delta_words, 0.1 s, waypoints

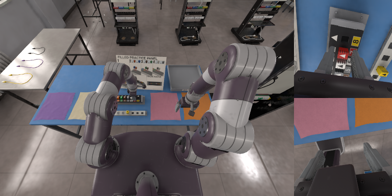R 246 653 307, 0 100 -1, 100 0 0, 94. L -108 800 495, -1 100 0, -1 0 -100, 40. Base. Camera 854, 0 85 52, 100 0 0

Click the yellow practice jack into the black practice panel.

R right 0 tipaway 0 L left 2 up 20 near 6 tipaway 0 B500500500
